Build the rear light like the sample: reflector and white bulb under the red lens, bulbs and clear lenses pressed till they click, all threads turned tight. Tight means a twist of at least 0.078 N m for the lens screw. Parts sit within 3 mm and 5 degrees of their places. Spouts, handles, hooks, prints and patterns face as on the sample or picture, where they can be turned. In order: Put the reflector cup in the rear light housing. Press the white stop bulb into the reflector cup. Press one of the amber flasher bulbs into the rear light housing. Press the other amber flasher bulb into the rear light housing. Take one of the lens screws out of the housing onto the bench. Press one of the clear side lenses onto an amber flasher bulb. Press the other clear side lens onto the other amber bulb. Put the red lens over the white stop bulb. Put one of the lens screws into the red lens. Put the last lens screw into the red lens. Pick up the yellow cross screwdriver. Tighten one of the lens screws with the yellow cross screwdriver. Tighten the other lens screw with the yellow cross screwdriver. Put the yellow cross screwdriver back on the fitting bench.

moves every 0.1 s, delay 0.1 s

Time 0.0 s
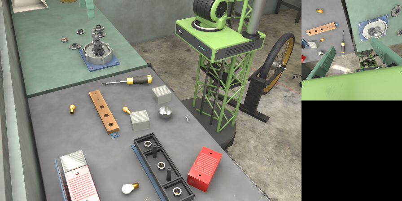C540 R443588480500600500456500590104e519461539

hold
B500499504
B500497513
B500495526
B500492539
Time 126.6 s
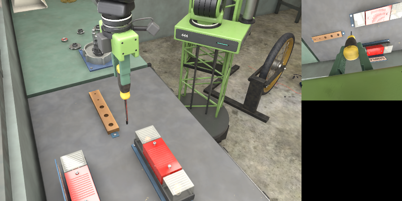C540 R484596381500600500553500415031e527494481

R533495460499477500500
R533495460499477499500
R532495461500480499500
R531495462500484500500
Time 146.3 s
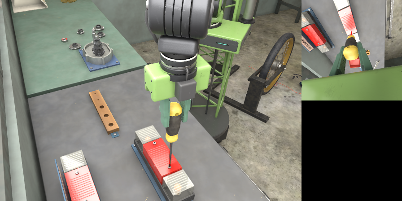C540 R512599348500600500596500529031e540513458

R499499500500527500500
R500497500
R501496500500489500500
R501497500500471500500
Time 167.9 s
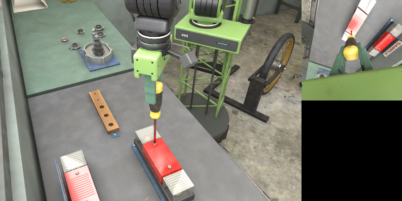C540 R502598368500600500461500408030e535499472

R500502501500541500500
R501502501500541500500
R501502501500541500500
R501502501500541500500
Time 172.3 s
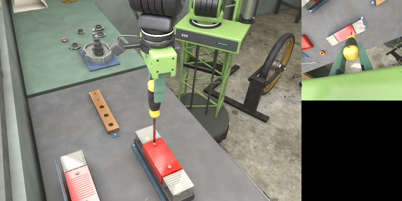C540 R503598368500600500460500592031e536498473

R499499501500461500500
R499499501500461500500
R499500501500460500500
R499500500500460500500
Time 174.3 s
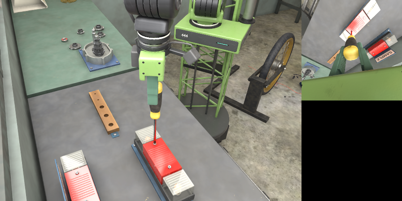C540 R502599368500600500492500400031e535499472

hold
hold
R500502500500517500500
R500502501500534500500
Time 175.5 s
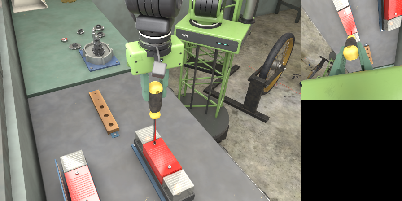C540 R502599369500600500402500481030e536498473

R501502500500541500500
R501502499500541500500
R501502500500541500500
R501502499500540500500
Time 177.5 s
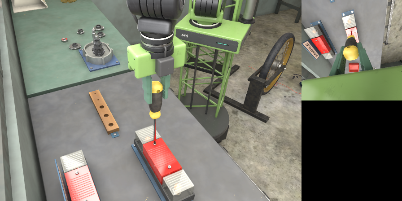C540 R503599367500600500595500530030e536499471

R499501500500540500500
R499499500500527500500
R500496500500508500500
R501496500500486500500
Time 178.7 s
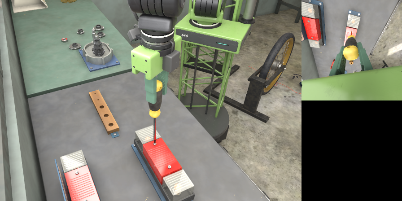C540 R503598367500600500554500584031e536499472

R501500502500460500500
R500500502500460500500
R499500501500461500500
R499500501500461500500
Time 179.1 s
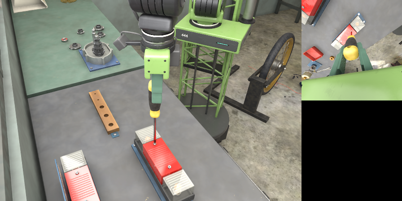C540 R504598368500600500497500600031e536498473

R500500502500460500500
R499499502500460500500
R499500501500460500500
R499500500500461500500
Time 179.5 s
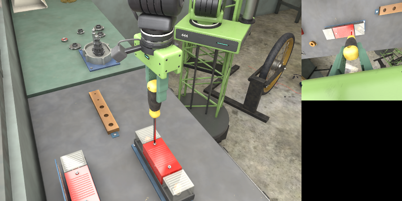C540 R503598368500600500441500581031e536498473

R499500500500461501500
R498500501500460501500
R499499501500460500500
R499499500500461500500
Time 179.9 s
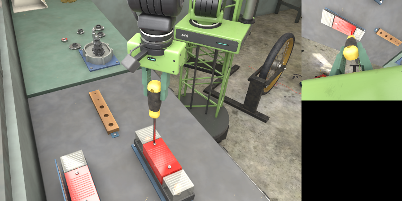C540 R503598369500600500403500525031e536498473

R499500500500461500500
R498500500500460500500
R498500499500460500500
R499500499500460500500
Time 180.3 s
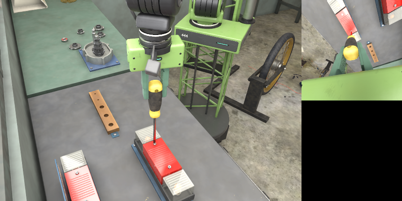C540 R502598368500600500406500466031e536498473

R499500499500460500500
R499500499500461500500
R499500499500461500500
R500500499500460500500
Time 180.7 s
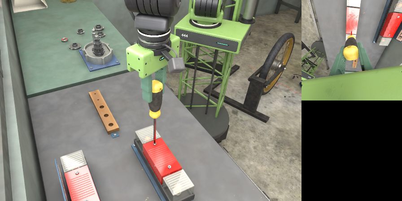C540 R502598368500600500436500423031e535498473

R500499499500460500500
R500500498500462500500
R500503499500474500500
R500505500
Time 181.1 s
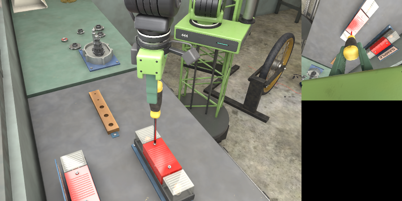C540 R502598367500600500487500401031e535499472

R500504500500498500500
hold
hold
R500502500500517500500
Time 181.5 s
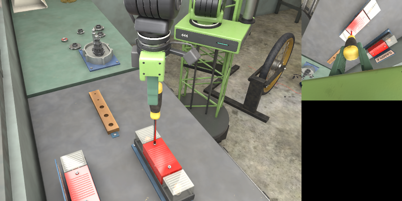C540 R502599367500600500492500400030e535499472

R500502501500534500500
R500502501500540500500
R500502501500541500500
R500502501500541500500
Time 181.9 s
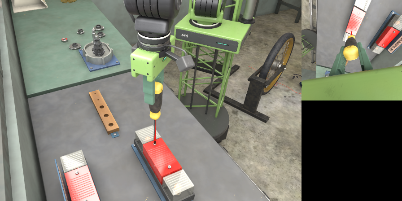C540 R502599368500600500448500415030e535499472

R501502501499541500500
R501502501500541500500
R501502500500537500500
R501502500500527500500
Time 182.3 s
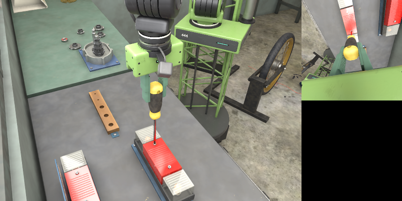C540 R502599368500600500406500465030e535499472

R500502500499518500500
R500502500500515500500
R500502500500515500500
R501502500500514501500
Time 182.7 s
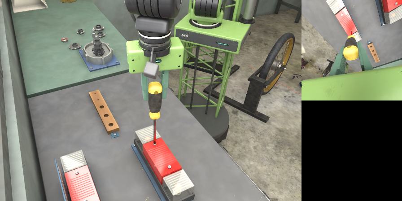C540 R502599368500600500401500489030e535498473

R500502500500514500500
R500502500500514500500
R500502500500520500500
R501502500500530501500
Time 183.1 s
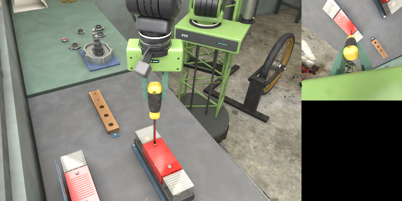C540 R503599369500600500401500512030e536498473

R501502499500538500500
R501502500500540500500
R501502499500540500500
R501502499500541501500
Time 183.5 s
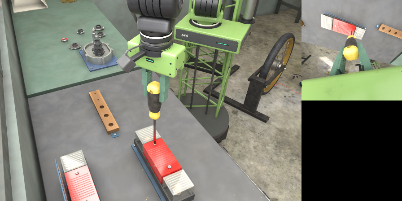C540 R503599368500600500423500564030e536498473

R501502499500541500500
R501502499500541500500
R500500500500490500500
hold
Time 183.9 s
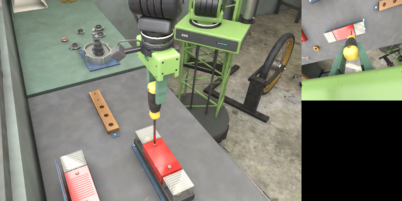C540 R503599368500600500459500591030e536498473

hold
hold
hold
R500501500500501500500
R500502500500504500500
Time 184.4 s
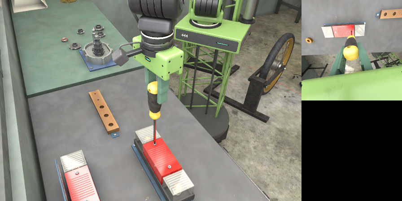C540 R503599368500600500439500579030e536498473

R500503500500507500500
R500503499500510500500
R500503499500513500500
R500503499500514500500
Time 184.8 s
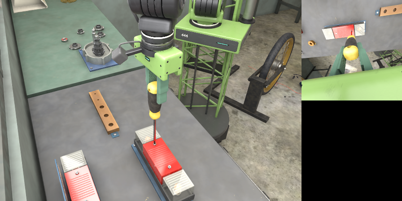C540 R503599368500600500447500585030e536498473

R500503500500514500500
R500500500500500500500
hold
hold
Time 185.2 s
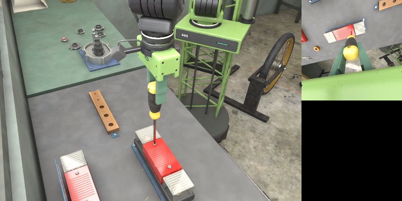C540 R503599368500600500457500590030e536498473

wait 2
R500499500
R500495500
R499490501
R497488506
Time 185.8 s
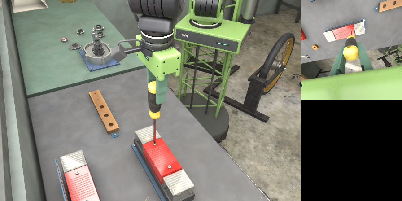C540 R503598368500600500455500589030e536498473

R493490513500498500500
R484498526501492499500
R476506537501485498507
R472510541502477497500
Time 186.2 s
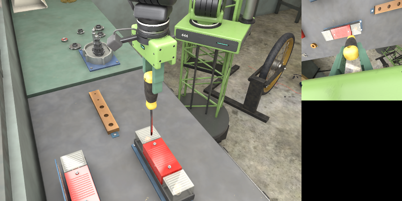C540 R500595374501600500450500587030e535494478

R473508540503469497500
R475509535504465498500
R477509531504463498500
R480508529505461498500
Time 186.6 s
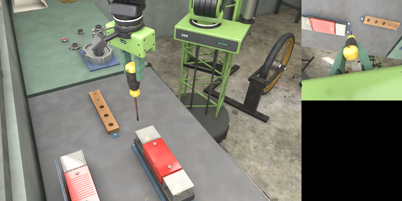C540 R487600393504600506415500552031e527489486

R481508530505459499500
R484509531506458500500
R485509533506457500500
R486511535506456501500
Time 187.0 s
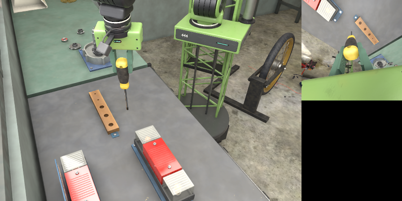C540 R479603406499599515400500492031e524487490

R488511538505456502500
R491509540505456503500
R491509542504456504500
R491510544504456505500
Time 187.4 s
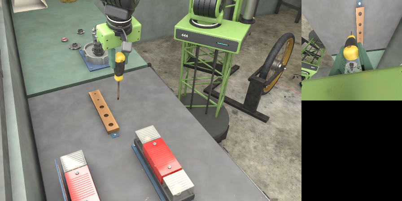C540 R474608423484597517427500432031e527480499

R491510548503457505500
R490510549502460505500
R487509550502466504500
R485509549501472503500
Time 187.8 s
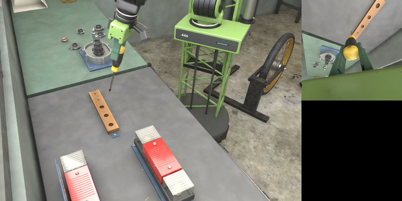C540 R470613442471595507475499403031e529472510

R482510548501479502500
R483510542500486502500
R487513529500493501500
R492514516
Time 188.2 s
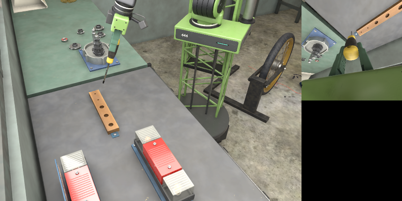C540 R462618464466594496510499400031e524467524

R496513506
R502511502
R509508501
R514507501
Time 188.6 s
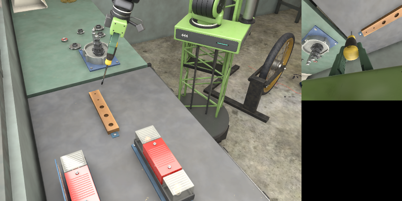C540 R461623466466594496510500401031e522469522

R518511502
R520514502
R521517503
R521519502500500498500
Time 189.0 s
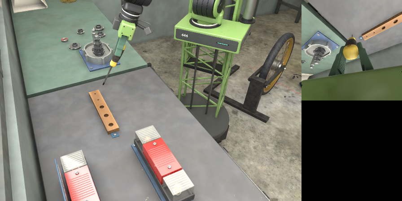C540 R469626467465593496510500401032e526469519

R520520502
R520521502
R519523502
R519524503
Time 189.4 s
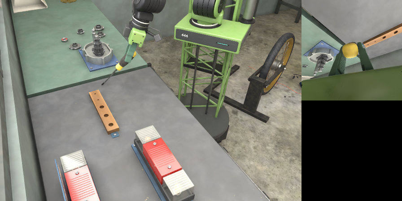C540 R477633468465594496510500401032e526471515

R518526502
R516528502
R514530502
R511531502
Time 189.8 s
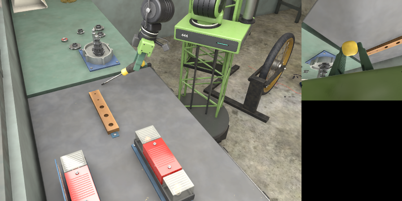C540 R485645469465594496510500401032e525478503

R509532501
R506526501500500501500
R502515501500500506500
R500506501499500508500
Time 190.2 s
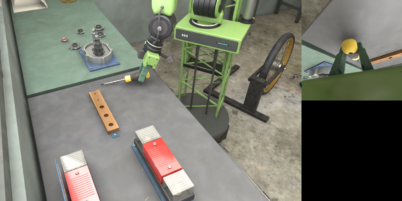C540 R488656469463593496510500401032e523484494

R499505500
R500504500
hold
hold
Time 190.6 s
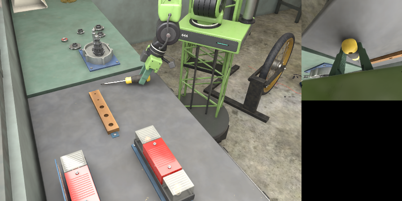C540 R488659469457590495510500401031e524488490

R500500500500500500510
hold
hold
hold
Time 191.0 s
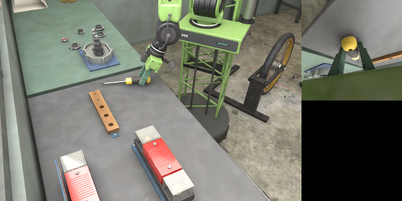C540 R488659469457590495510500401041e524488489

hold
R500495500
R500489500
R500480500
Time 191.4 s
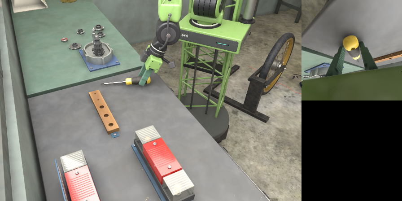C540 R488657469457590495510500401041e525486491

R500472500
R500462500
R500456500
R500459500
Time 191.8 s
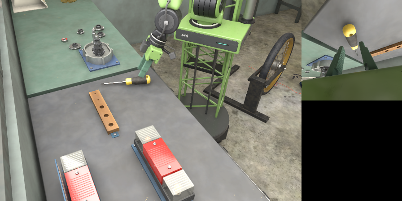C540 R488646469457590495510500401041e529478501

R500466500
R500476500
R500484500
R500492499
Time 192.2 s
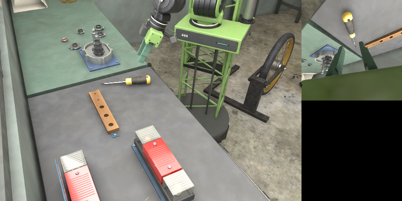C540 R488631469457590495510500401041e536468514

hold
hold
hold
hold
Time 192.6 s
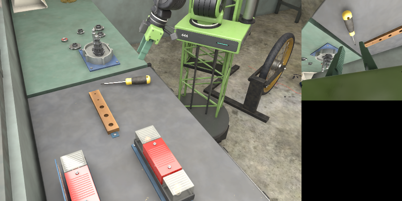C540 R488629469457590495510500401041e537467516

hold
hold
hold
hold
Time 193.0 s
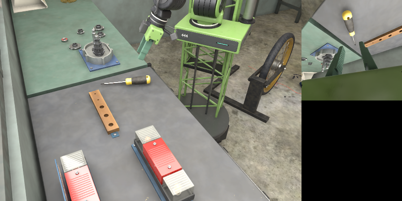C540 R488629469457590495510500401041e537467516

hold
hold
hold
hold
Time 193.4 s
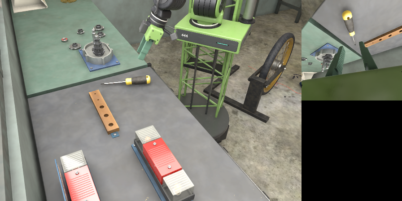C540 R488629469457590495510500401041e537467516

done
